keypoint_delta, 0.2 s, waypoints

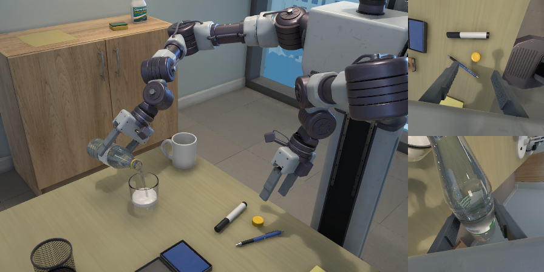R -253 618 923, -61 71 -35, -57 -70 -43, 61. L 197 622 780, -34 94 -5, 73 29 62, 70. Camera 1458, 1 50 86, 100 -3 0

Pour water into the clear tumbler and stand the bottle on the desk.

R496506505516499477514510492 L500500500
